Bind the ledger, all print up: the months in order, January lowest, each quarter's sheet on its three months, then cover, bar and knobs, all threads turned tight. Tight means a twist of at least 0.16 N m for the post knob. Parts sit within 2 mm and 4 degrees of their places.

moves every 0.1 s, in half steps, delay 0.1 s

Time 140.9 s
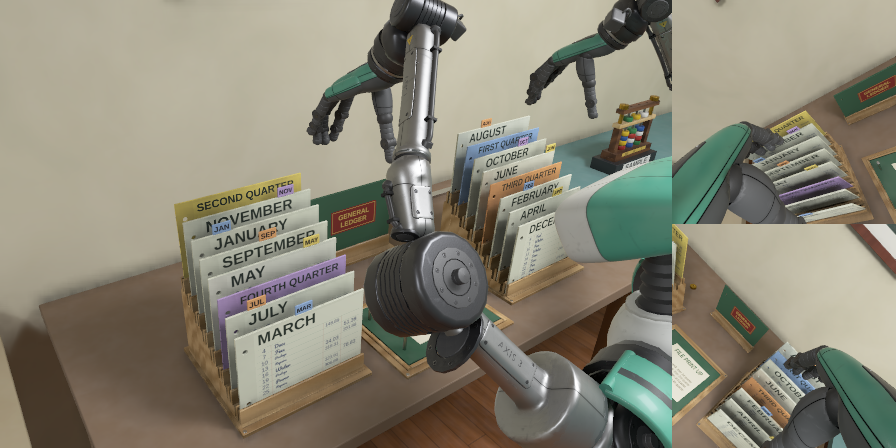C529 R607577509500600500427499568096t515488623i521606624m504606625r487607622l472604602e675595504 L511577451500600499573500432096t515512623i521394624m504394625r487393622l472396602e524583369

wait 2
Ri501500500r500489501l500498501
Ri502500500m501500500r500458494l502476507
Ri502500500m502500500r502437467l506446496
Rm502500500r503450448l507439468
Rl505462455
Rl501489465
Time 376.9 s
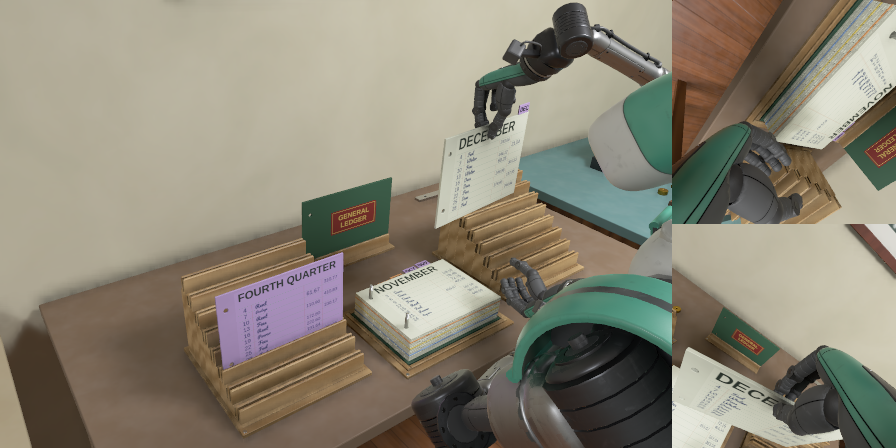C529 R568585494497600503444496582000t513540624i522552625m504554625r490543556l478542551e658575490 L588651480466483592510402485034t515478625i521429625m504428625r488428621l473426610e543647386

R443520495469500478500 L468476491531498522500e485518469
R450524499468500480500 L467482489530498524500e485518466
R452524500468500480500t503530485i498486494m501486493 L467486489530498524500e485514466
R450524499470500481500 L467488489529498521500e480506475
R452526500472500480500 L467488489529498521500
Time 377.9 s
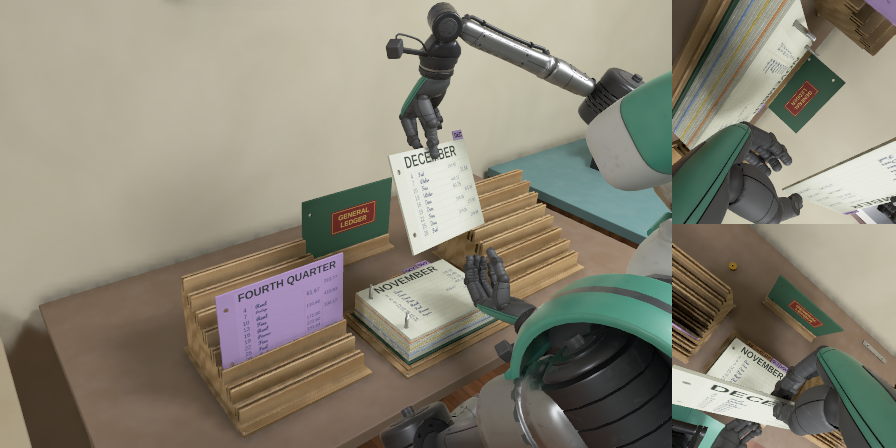C529 R544595491529586457451552571000t512540624i523551625m509554625r490543556l478542551e621571489 L571639474480428566544433440034t515478625i521429626m504428625r488428621l473426610e532650375

Rt505531484m496484490 L482494495517500514500
L490496497509500508500
hold
Rm499486492 L500498500
hold
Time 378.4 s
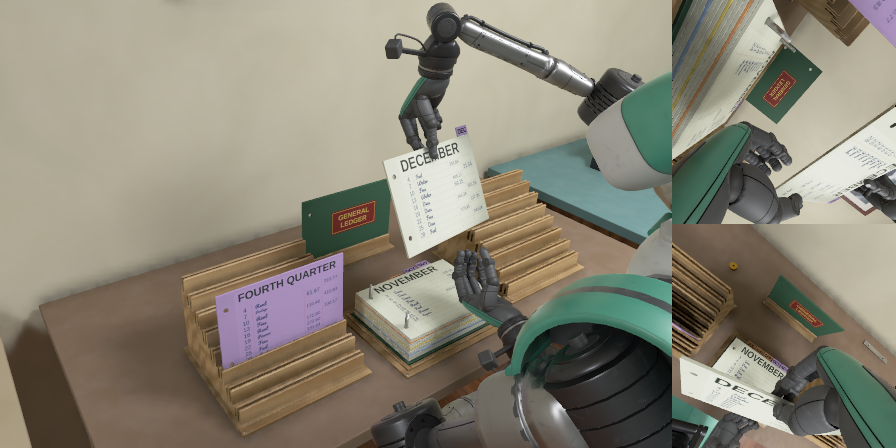C529 R544595491529586457451551571000t512540624i523551625m506554624r490543556l478542551e621571489 L567637473488418556550446432034t515478625i521429626m504428625r488428621l473426610e529648375

Rt506532485m501488494
Rm504492496
R501498498
Rt505531485i497487494m500487493
Rm500485492
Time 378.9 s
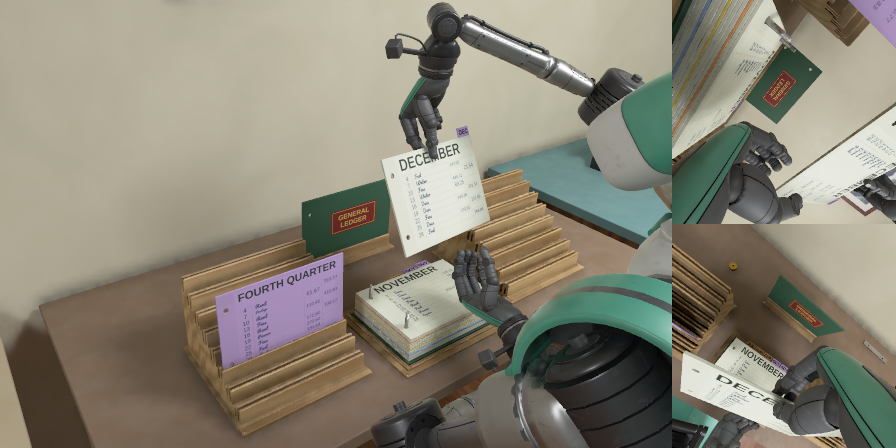C529 R544595491529586458451551571000t513541624i523553625m505555625r490543556l478542551e621571489 L567637473488418556550446432034t515478625i521429626m504428625r488428621l473426610e529648375

hold
hold
Rt506530485m496482490 L494478531506490506500t500494500i500506500m500504501r500504500l500504500
L490452563509484512500
R502500501 L488428578508484511500t500495500i500507500m500505500r500504500l500504500e538486551
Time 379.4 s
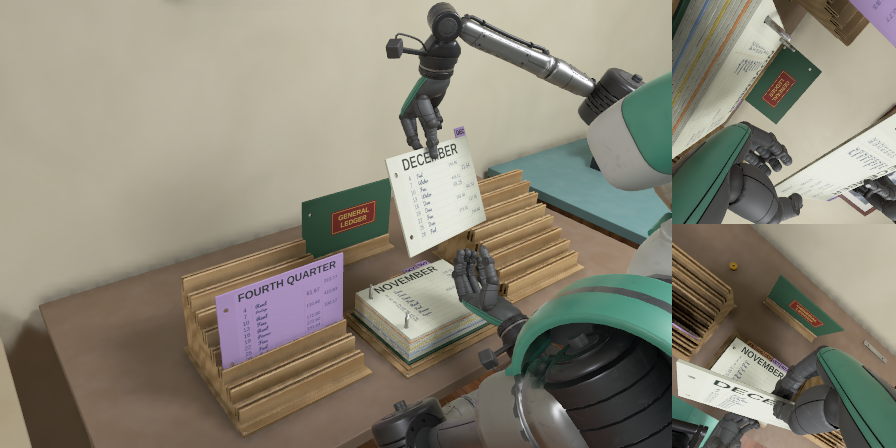C529 R544595491529586458451551571000t512541624i523552625m508555624r490543556l478542551e621571490 L566636475487417555553448433032t515477625i521430626m504429625r488429621l473427610e530648377

Rt508531485i498486494m500487493 L488422571505488507500t500495500i500507500m500506500r500504500l500505500e529484542
Rt508531484m501489494 L488424555t500495500i500507500m500506500r500504500l500505500
Ri497487494m500488493 L489434540i500507500m500506500r500504500l500506500
Ri496491496m498485492 L495460520t500495500i500507500m500506500r500504500l500506500
Lt500495500i500501500m500506500r500504500l500506500
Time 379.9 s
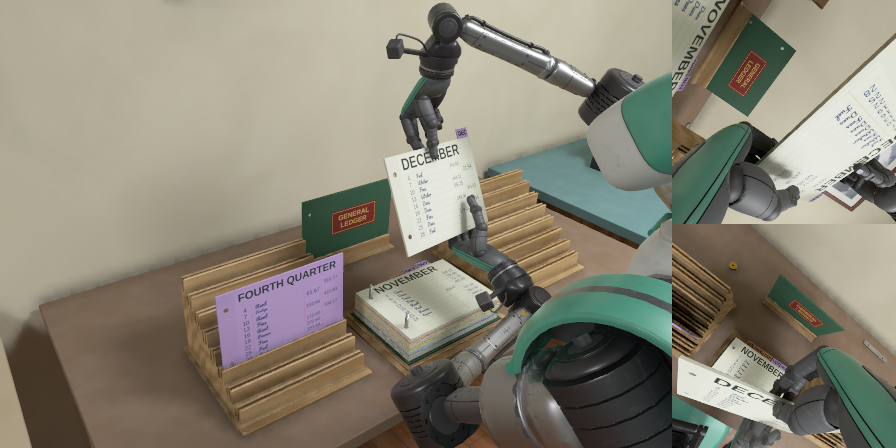C529 R544595491529586457451551571000t513540624i525552625m506555625r490543556l478542551e622571490 L563618491488414549561454436014t515468625i521442626m504438626r488436621l473435610e536643388

Rt507530485i497487495 L500498500t500495500i499499499m500506499r500504500l500506500
Rm495482489 Lt500495500m500506499r500504500l500506500
Lt500495500m500506500r500504500l500506500
Ri496490495 Lt500495500i500499500m500502500r500504500
Rm497484491 Lt501489496i500506498m500502498r500507500
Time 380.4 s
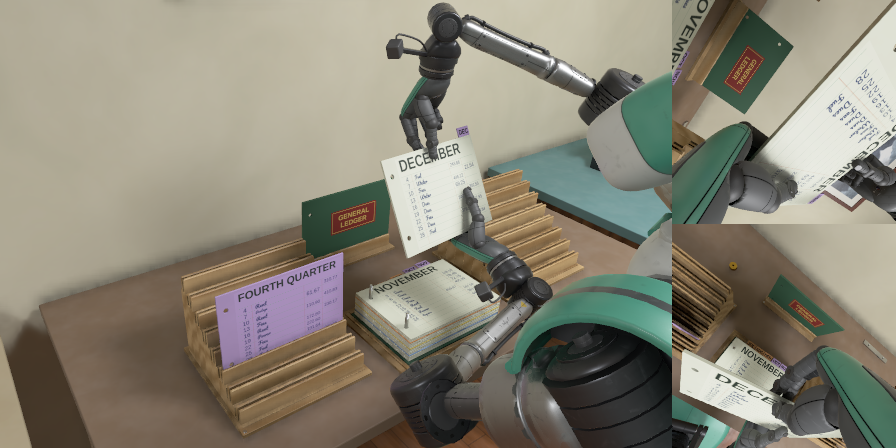C529 R544595491529586457451551571000t514540624i526552626m508554624r490543556l478542551e622571490 L563616492488414550561454436003t515462625i521443625m504446626r488442621l472445610e536642388

Lt503477490i500512496m501505496
Lt504470484i499516493m501510494
Rt507531484i496488495 Lr501505498
Rt505524490i497491497m498488494 Li499516493m500511495l500502500
Rt501508497i499497499m499496498
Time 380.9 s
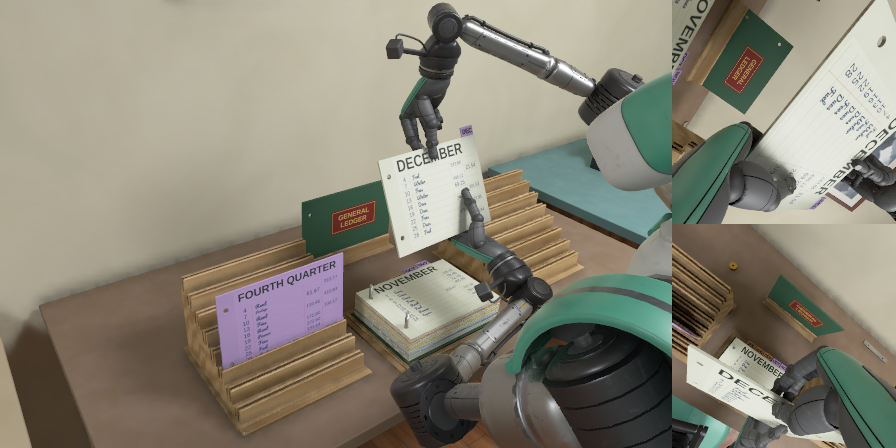C529 R544595491529586458451551571000t515540624i525553625m508554624r490543556l478542551e622571490 L563616492488414550561454436000t515458624i520445625m504446625r487447622l473447610e536642388

Rt499500500i500500499m500501500
Rt499499500i500501500
Rt500499500i500502500m500502500
Rt500499499i500502500m500503500
Rt500496499i500505499m500505500r500499501l500499501
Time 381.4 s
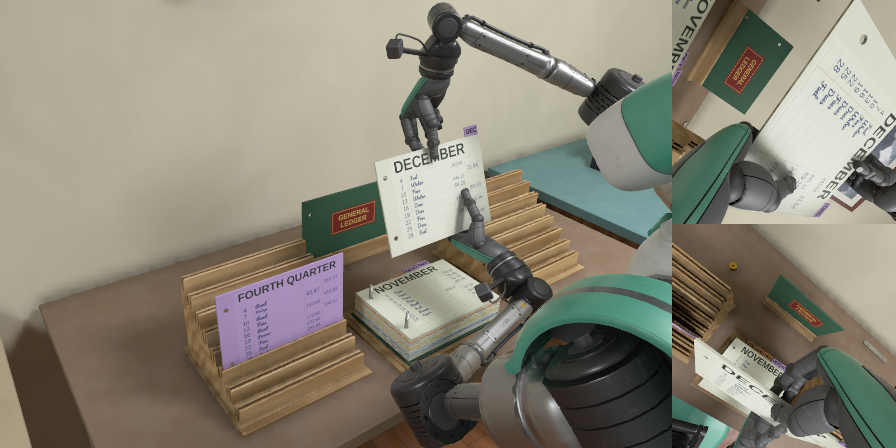C529 R544595491529586457451551571003t514538625i526556626m508555624r490543556l478542551e622571490 L563616492488414550561454436000t516458623i521444625m503447625r488448621l472449610e536642388

Rm499504500r500500503
Ri499504499r500499504l501498505
Ri498501501m499501501r500499503l500499504
Ri498499501r500497504l500499503 Lt502473486i499518492
Rr500498504l501498503
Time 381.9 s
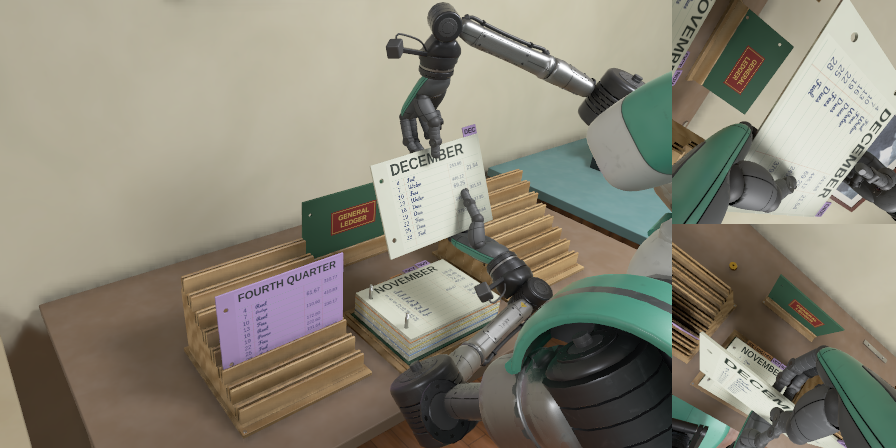C529 R544595491529586457451551571012t514534624i525562625m507560625r490542560l478540555e622571490 L563616492488414550561454436000t516458623i521444625m503447625r488449621l473449610e536642388

R500498500r500498504l501499503
R496484507t501500501r500500502e495480493 Lt499472486
R488468514r500500502e485470485 L501502498
R475446516503500504500l500500501e472462477 L504522489496500500500
R461440508509502509500 L507544479491500495500
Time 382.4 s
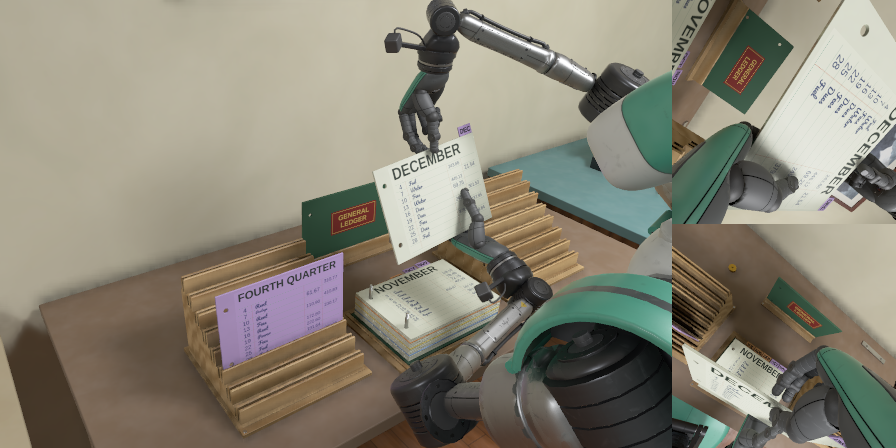C529 R543592493529586457451551570012t515533625i524560626m507561625r490540565l479539558e620568488 L563616492488414550561454436000t518459624i526445625m503448625r488449621l473449610e536642388

R448464471516504520500l500500501 L510544483482502487500
R441504430523506529500 L513534493473502483500
R439528408526508535500e512506507 L513524501470502481500
R438534406528508536500e503502502 L511524501470502481500t497472486i493518492m502509495
R434538406526508535500e488506498 L510524503470502481500
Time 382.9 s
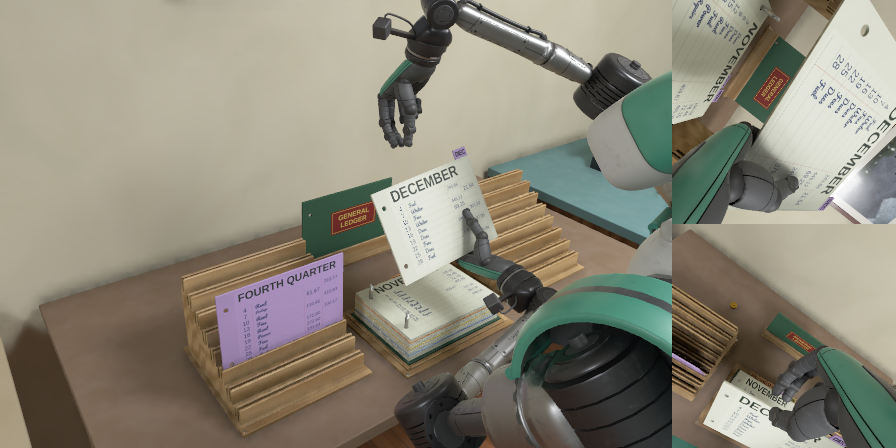C529 R529587483511595470446531579012t515534625i524560626m507561625r490540566l479539559e617564486 L565626489479426564554437445000t518459624i526446625m503448625r488449621l473449610e538647384

R429544405526506535500e468510491 L507522504471500479500e505498503
R424552411524506534500e452510484 L507524504469500478500e498490515
R418556417523506533500e439508475 L509522505468502480500t498469485i492515492m500507496l500501499e492484518
R414564424520506530500e427512466 L509522505468502480500e494482519
R413566430521506528500e421516458 L509522505471502479500e495478520
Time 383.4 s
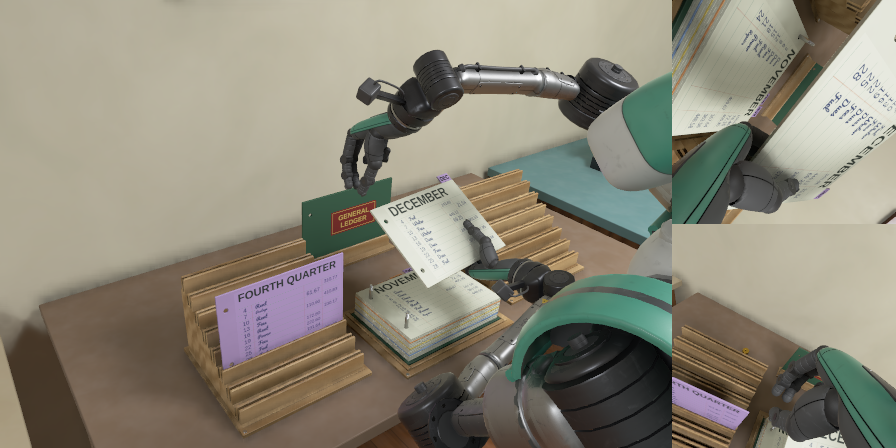C529 R512598463483598491447498585012t515534625i524560626m507561625r490540566l479539559e607566482 L567633491469448580542417462000t518461624i527449624m505448625r488448621l472449610e538646385

R414568436519506527500e418522450 L508522507471502479500i502514494e494476522
R419564441519504524500e423526445 L508522507468502480500e493476524
R432554453514504519500e434526449 L508522507468502480500e495476525
R452538466510504515500 L508520507470502481500t501473486i502518492e496474523
R475520484506502510500 L506520506471502479500e496472523
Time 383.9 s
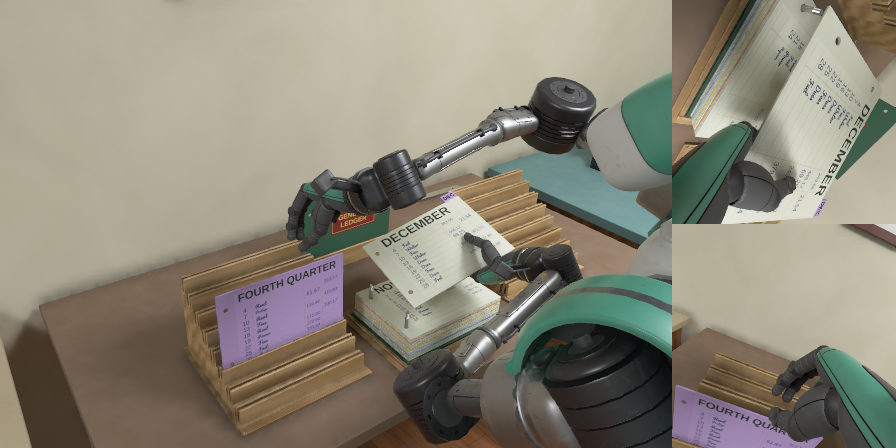C529 R487615446460591509454472584012t515534625i524560626m507561625r490540566l479539559e588572469 L569642493464482591523403489000t515458624i518443625m505448625r488452620l473449609e537641391

L508520507471502479500e496472523
L506518506475500484500t500474487i499520491e498476520
L504512505481500489500e501482514
L501506503490500494500e501490507
Lt497472486i492519491r500504498l501501500
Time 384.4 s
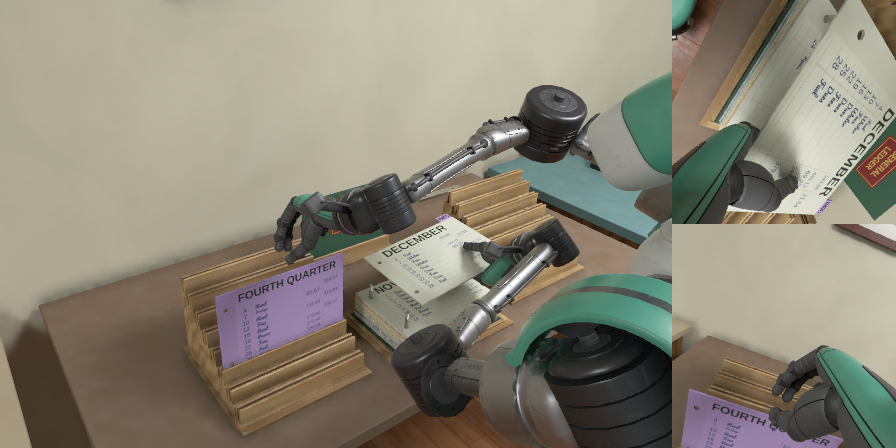C529 R484618444456589512456467584012t515534625i524560626m507561625r490540566l479539559e585573467 L571648494464508593508401512000t518459624i527446625m505447625r488449621l472449609e536635395

hold
hold
R497516505 L497502496505502496500e488500493
R492534509 L494504494510502494500e477500487
R490544510 L491506492513502493500e472500484
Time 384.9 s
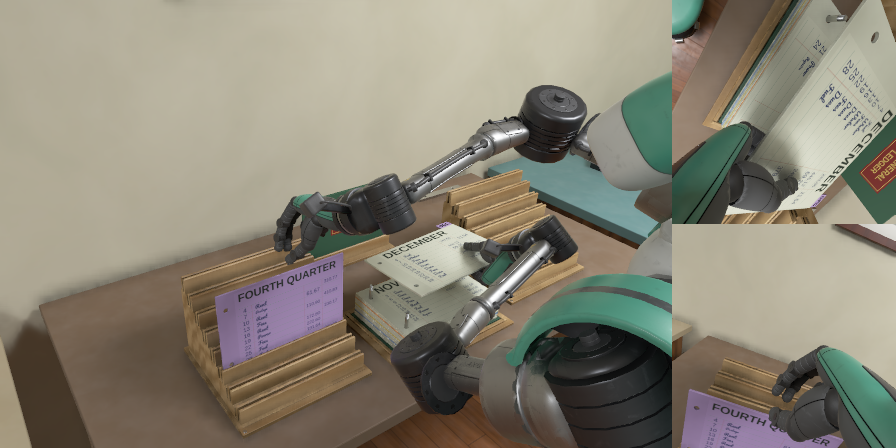C529 R484619444456589512456467584012t515534625i524560626m507561625r490540566l479539559e585573467 L571648494465510593505401512000t517460624i524446625m505448624r488451620l473450609e536634395

R492542509 L490506494512500491500e472498484
R496538507 L491506492512500491500e472498484
R499536502 L492506493511502492500m500506497r501504498l499499500e474498485
R500532500 L492506493513502493500e474498485
R500528500 L491506492513502493500e475498484
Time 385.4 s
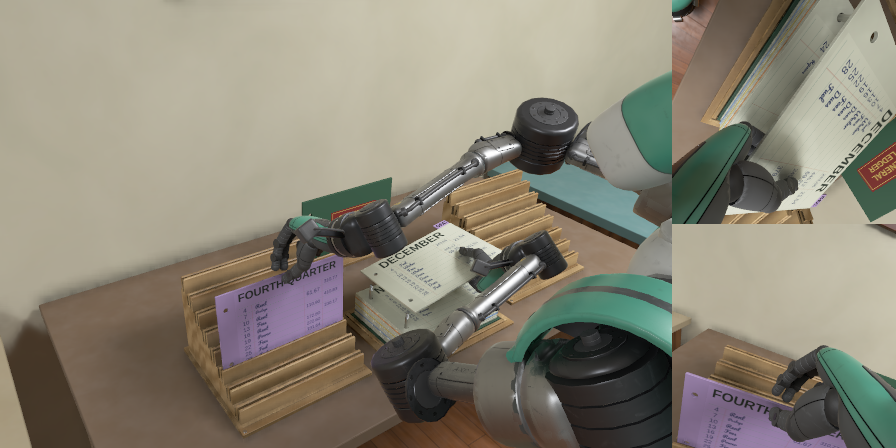C529 R482629446456589512456468584012t515534625i524560626m507561625r490540566l479539559e583579467 L569649493466503594498400502000t517460624i524446625m505448624r488451620l473450609e529634391

R500518500 L492510493511502492500e482502483
L496514495507502495500
hold
hold
hold
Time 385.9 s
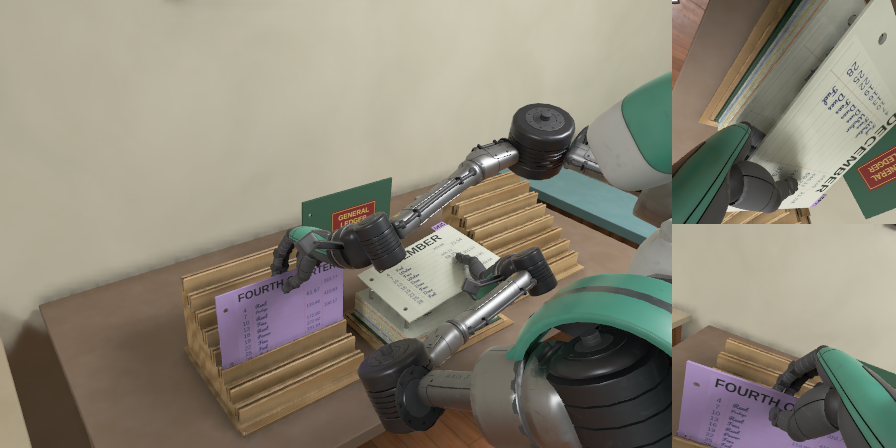C529 R482633446456589512456467584012t515534625i524560626m507561625r490540566l479539559e583580467 L567652491468496595493400494000t517460624i524447625m505448625r488450620l473449609e525635388

L498498499499496502500
L497498501496494503500
L497500501496494503500
L498502499496494503500t497471486i496519490
L498504499498494503500
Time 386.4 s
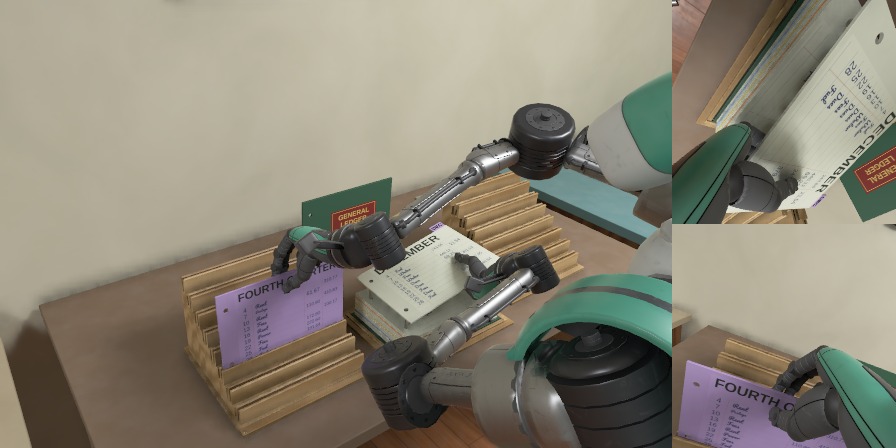C529 R482633446456589512456468584012t515534625i524560626m507561625r490540566l479539559e583580467 L566652492464498593495400495000t517460624i524446625m505448625r488451620l473449609e526634389

Li497518491
Li501514493
hold
Rt500504500i500496500m500497500 Lt500471486i498517492r501505497
Rt500506500i500494500m500495500 L501500498499500502500
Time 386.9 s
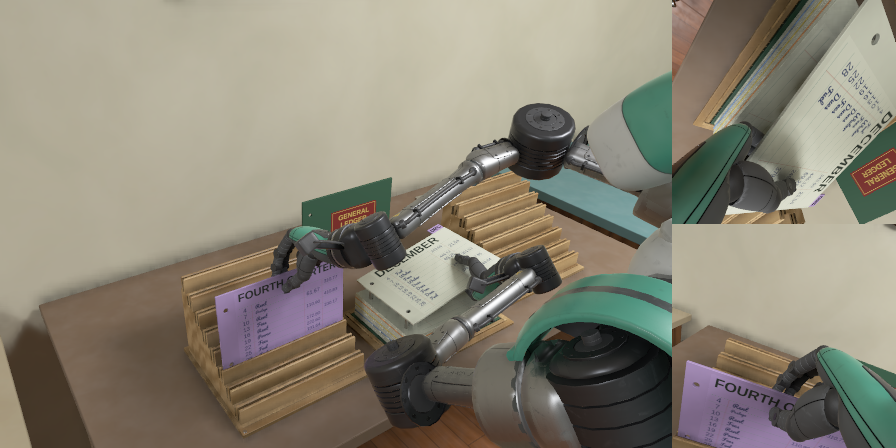C529 R482633446456589512456468584012t515534625i524560626m507561625r490540566l479539559e583580467 L566653492462498593496400496000t515460624i522446625m505448625r488450620l473449609e527634390

Rt500506500i500494500m500495500 L499504497498500503500
Rt500506500i500493500m500495500 L498508499496500503500t500472486i497519490
Rt500502499i500498499m500495500 L498510499496500503500
Rt500508497i499495498m499497498 L500514500
Rt502521492i497490496m499493496r500501498l500501498 L501518498i498518491r500503498
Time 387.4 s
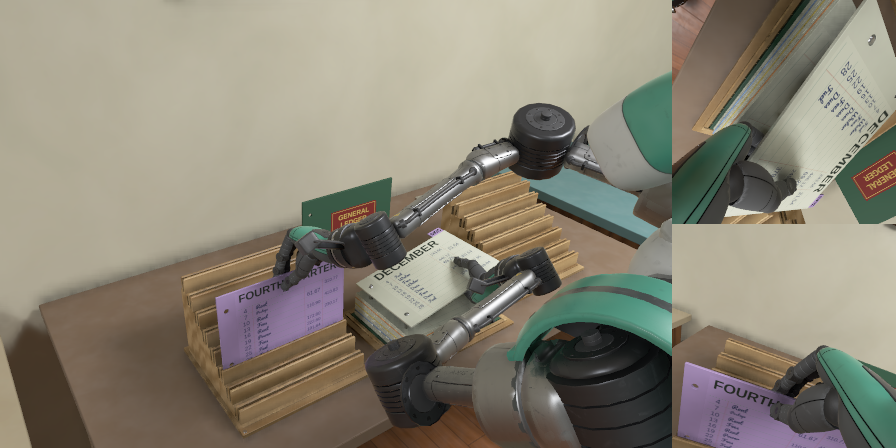C529 R482633446456589512456468584001t515538625i524554626m507554626r490540566l479539559e583580467 L566655491462499593498400498000t515460624i521446625m505448625r488451620l473449609e527634390

Rt504532485i496485493m499488492r500500497l501500497 L501520498
Rt504534483i496483492m499486492r500500497l501501497 L499520497
Ri496482492r500500497l501501497
Rm497486492r500500497
Rr500500497l500500498 L497500498
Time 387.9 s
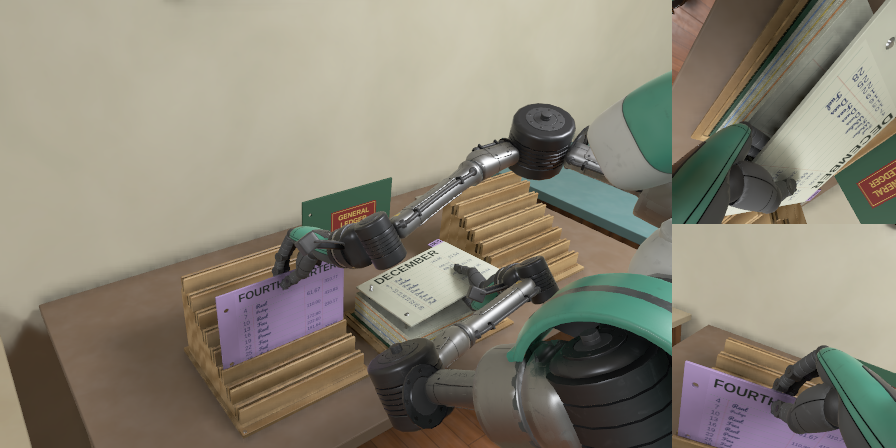C529 R482633447456589512456468584000t515542624i523554626m508554625r490540562l479540555e583580467 L566659491463499593498400498000t515460624i522446624m505448625r488450620l473449609e528636389

Rt505531484r500500497l500500498
L499498497502498501500r501505497
Ri501481491r500501498l500501498 L501494498512496502500
L500490500521496503500
L500492500519498504500
